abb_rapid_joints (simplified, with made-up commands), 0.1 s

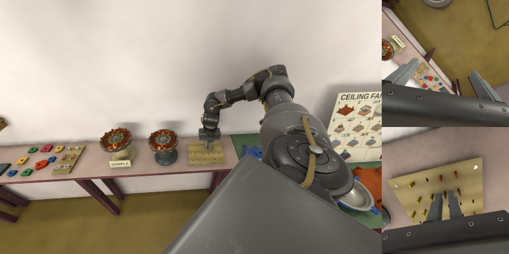R joints 88 68 -121 99 -58 -6 -18, 411 -516 43, 0 0 -100, -67 -74 0, 14. L joints 138 11 -137 67 -82 56 130, 583 246 498, 0 0 -100, 0 100 0, 110. Torso joints 793. Base. Head -46 43. Camera 108 -60 694, 51 -53 -68, -72 -69 0
T_ROB_R: MoveAbsJ [87.7,68.2,-120.7,98.8,-57.7,-5.6,-18.4], v10, fine, tool0;
T_ROB_R: g_MoveTo 13.8;
T_ROB_L: MoveAbsJ [138.2,10.9,-136.9,67.5,-81.9,55.7,130.0], v10, fine, tool0;
T_ROB_L: g_MoveTo 110.0;
Set_torso [792.8];
Set_base [0.0,0.0,0.0];
Set_head [-46.1,43.1];

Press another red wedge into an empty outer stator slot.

T_ROB_R: MoveAbsJ [87.8,68.2,-120.7,98.8,-57.9,-5.5,-18.4], v10, fine, tool0;
T_ROB_R: g_MoveTo 0.0;
T_ROB_L: MoveAbsJ [138.2,10.9,-136.9,67.4,-81.9,55.7,130.0], v10, fine, tool0;
Set_base [0.2,0.0,0.0];
